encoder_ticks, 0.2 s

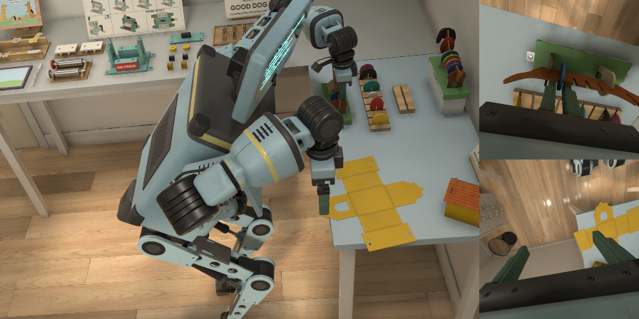R joints 49 136 20 108 -34 102 -153, 328 -354 327, 0 0 -100, 0 100 0, 110. L joints 144 58 -93 121 -76 95 -115, 445 257 86, 1 0 -100, -1 100 0, 12. Torso joints 261. Base. Camera 271 -1170 1268, -10 70 -71, 99 2 -12
2606,3598,2281,3272,1657,3213,312,110,3682,2707,992,3427,1181,3131,734,12,261,0,0,2048

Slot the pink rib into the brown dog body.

2607,3598,2281,3272,1657,3213,312,110,3686,2706,997,3424,1188,3137,734,18,261,0,0,2048
